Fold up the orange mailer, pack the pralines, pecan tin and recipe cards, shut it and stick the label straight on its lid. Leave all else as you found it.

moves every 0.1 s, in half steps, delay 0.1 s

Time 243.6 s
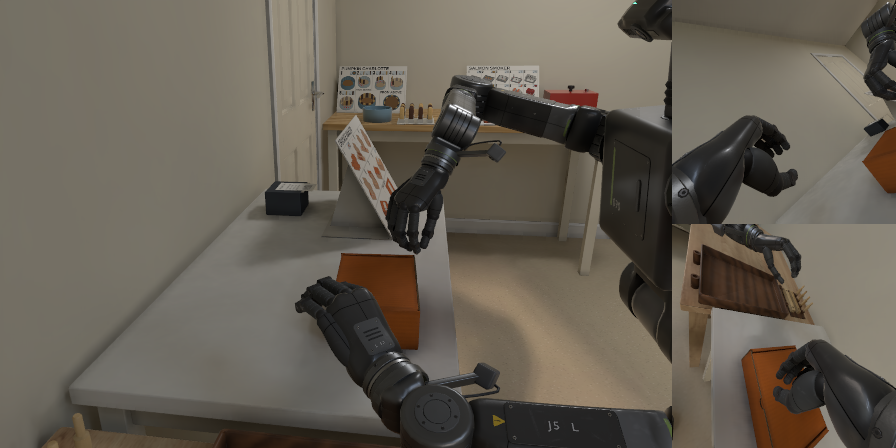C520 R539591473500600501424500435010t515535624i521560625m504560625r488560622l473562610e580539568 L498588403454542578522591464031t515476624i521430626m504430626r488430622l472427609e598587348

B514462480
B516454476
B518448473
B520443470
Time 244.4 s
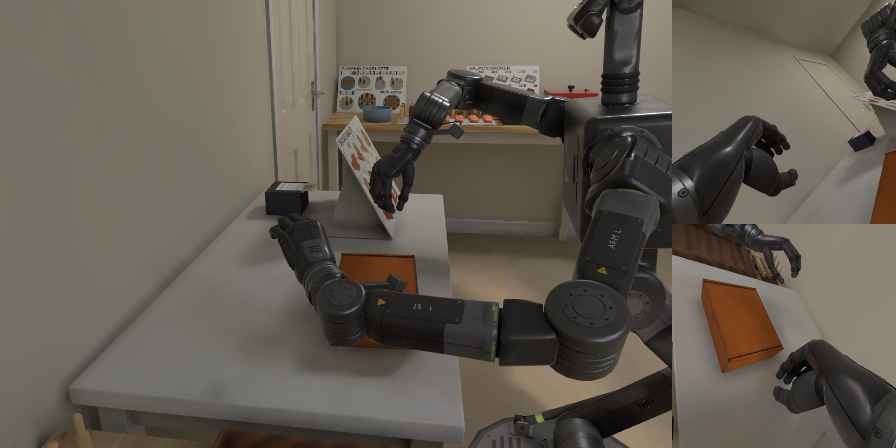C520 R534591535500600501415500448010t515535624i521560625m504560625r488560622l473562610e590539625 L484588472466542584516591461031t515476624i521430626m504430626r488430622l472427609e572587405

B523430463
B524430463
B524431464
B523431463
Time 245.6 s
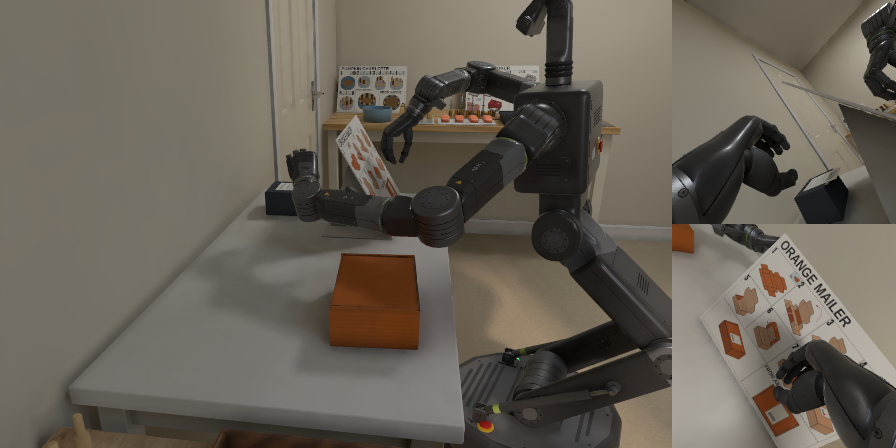C520 R549591640500600500404500472010t515535624i521560625m504560625r488560622l473562610e625539708 L484587593490542590505591458031t515476624i521430626m504430626r488430622l472427609e552587500

B505486492
R501498497
hold
hold
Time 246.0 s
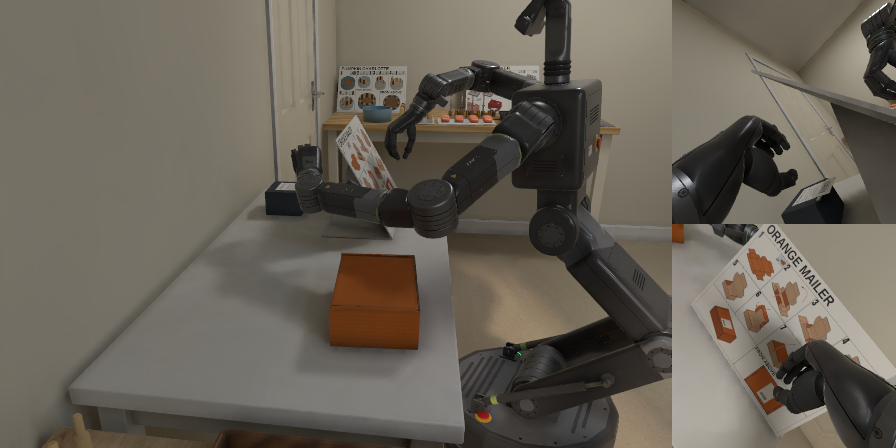C520 R552591647500600500403500474010t515535624i521560625m504560625r488560622l473562610e628539712 L485587601492542590504591458031t515476624i521430626m504430626r488430622l472427609e551587505

hold
hold
hold
L501536509
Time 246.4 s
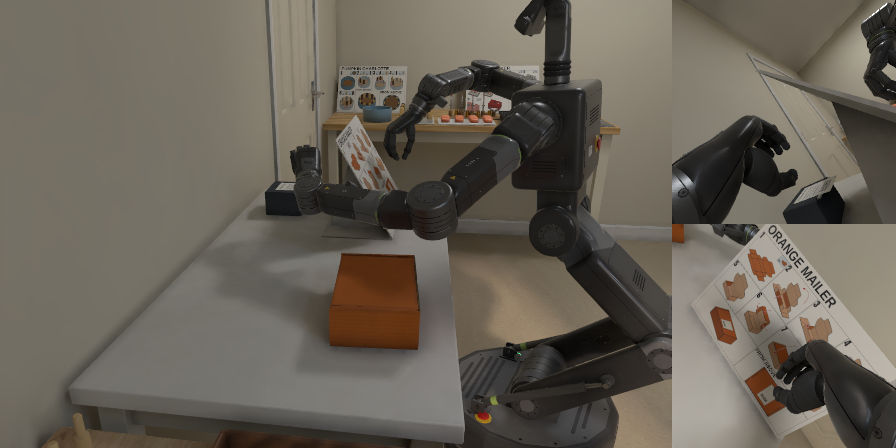C520 R551591647500600500403500474010t515535624i521560625m504560625r488560622l473562610e628539712 L485587601492542590505591458031t515476624i521430626m504430626r488430622l472427609e551587505

L498576515
L497600528498502501500
L496588538
L498566549
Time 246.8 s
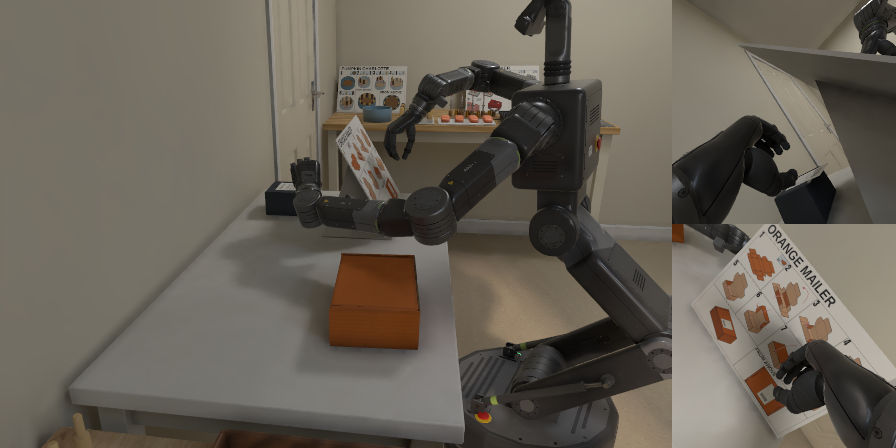C520 R551591647500600500403500474010t515535624i521560625m504560625r488560622l473562610e628539712 L484601604492542590504591458031t515476624i521430626m504430626r488430622l472427609e551594513

L498546553
L497528559
L496520557
L499512539
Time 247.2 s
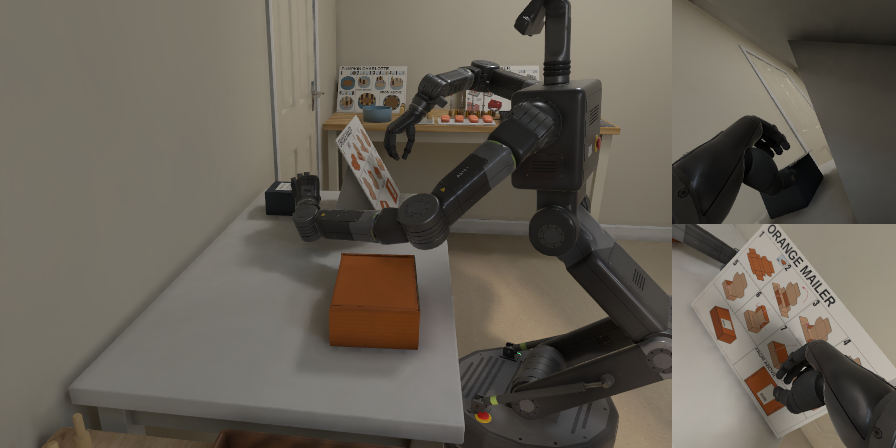C520 R551591647500600500403500474010t515535624i521560625m504560625r488560622l473562610e628539712 L483610615492542590504591458031t515476624i521430626m504430626r488430622l472427609e549599523

L502504518
hold
hold
L502496499
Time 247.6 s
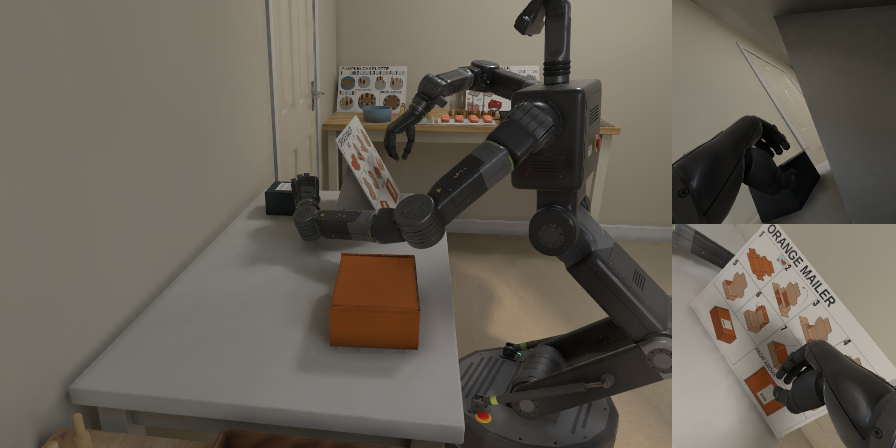C520 R551591647500600500403500474010t515535624i521560625m504560625r488560622l473562610e628539712 L483612618492543590504590457031t515476624i521430626m504430626r488430622l472427609e548600524

L501498509
L499498524
R503498501 L499498536500502500500
L498498542
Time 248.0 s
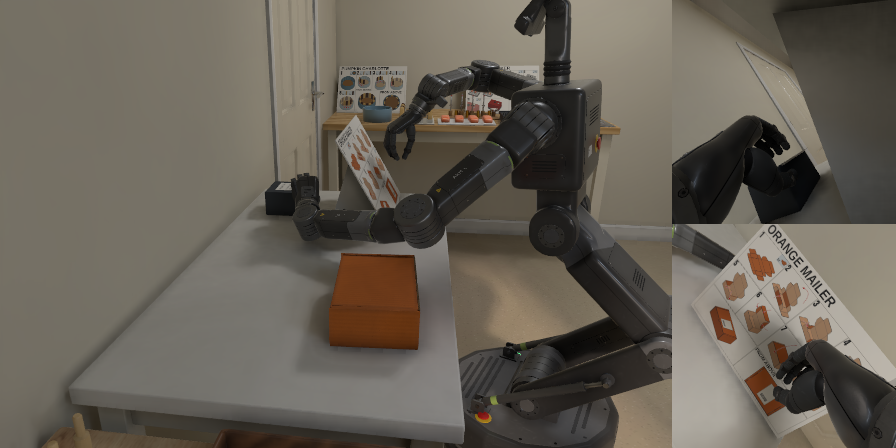C520 R551591647500600500403500474010t515535624i521560625m504560625r488560622l473562610e628539712 L483612621492543590504590457031t515476624i521430626m504430626r488430622l472427609e547600527

L499498539501502502500
L499498536
L500496531
L499496529
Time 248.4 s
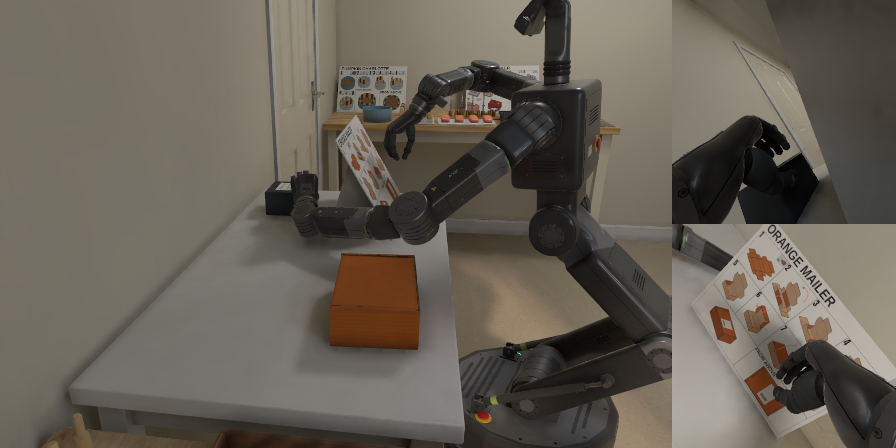C520 R551591647500600500403500474010t515535624i521560625m504560625r488560622l473562610e628539712 L482612628493542590503591458031t515476624i521430626m504430626r488430622l472427609e546601533

L500496522
L501498513
hold
hold
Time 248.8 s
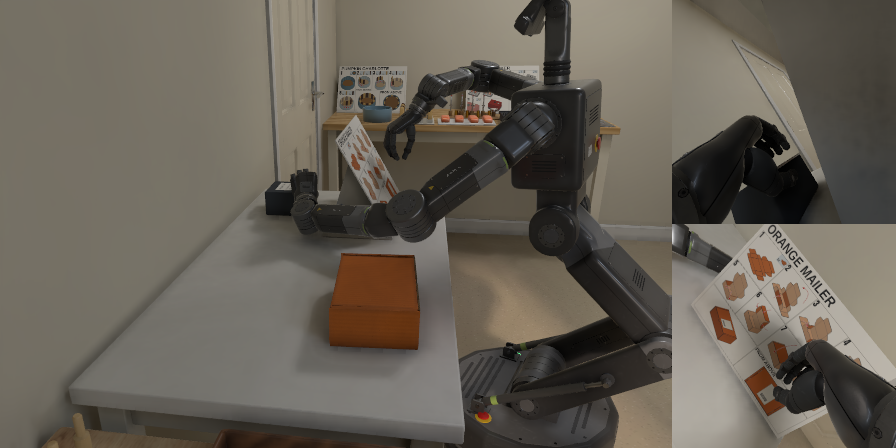C520 R551591647500600500403500474010t515535624i521560625m504560625r488560622l473562610e628539712 L482612632493542590503591458031t515476624i521430626m504430626r488430622l472427609e545601536

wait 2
Lt500498500i500503500m500503500r500503500l500503500
Lt500495500i500506500m500506500r500505500l500505500
Ll500505500
Lt500496500i500506500m500506500r500505500l500505500
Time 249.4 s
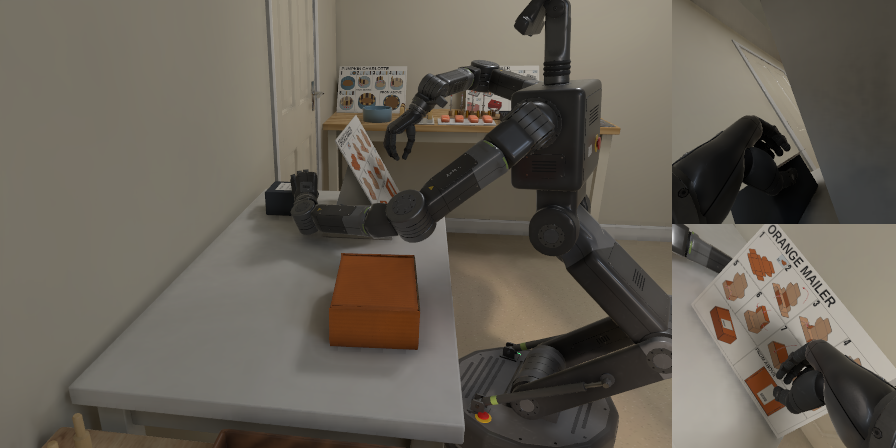C520 R551591647500600500403500474010t515535624i521560625m504560625r488560622l473562610e628539712 L482612632493542590503591458022t515472624i521435626m504435626r488434622l472431609e545601536

Lt500496500i500506500m500506500r500505500l500505500
Li500506500m500506500r500505500l500505500
Lt500496500i500506499m500506499r500505500l500505500
Lt500496500i500506499m500506499r500505500l500505500
